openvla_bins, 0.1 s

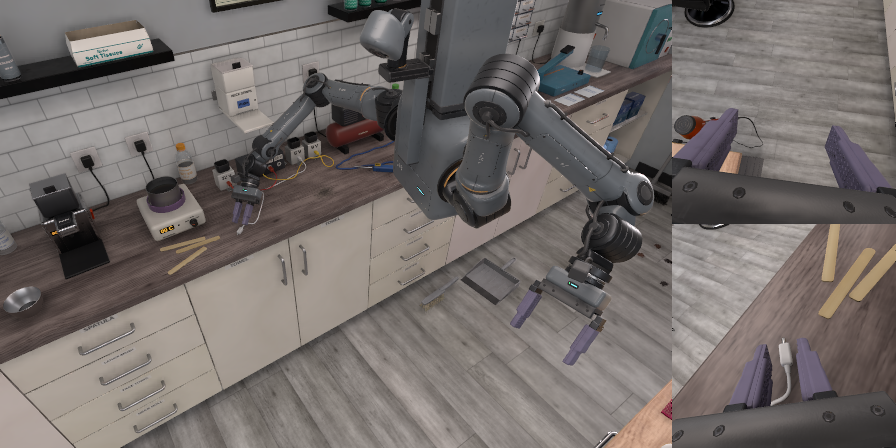R -345 -12 1565, -22 97 -14, -95 -18 24, 29. L 366 203 767, -48 86 14, -55 -43 72, 94. Base. Camera 1047, -2 -76 -65

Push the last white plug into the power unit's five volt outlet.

128 132 129 128 127 127 78 128 128 128 128 128 128 255 128 128 128
